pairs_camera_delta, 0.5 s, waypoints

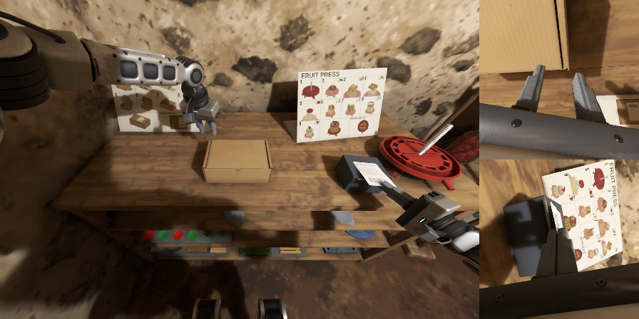R 429 80 470, -31 -58 76, 2 -80 -60, 0. L -113 -102 571, 7 56 83, -94 -24 24, 35. Base. Head 0 45. Camera 1281, 0 -71 -71

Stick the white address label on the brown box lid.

R: position x=-4 y=-7 z=-54 rotation rx=-0.1 ry=+0.0 rz=+0.1 grip=-1 | L: position x=+0 y=+0 z=+0 | base forward=+0 left=+0 turn_left=+0.0
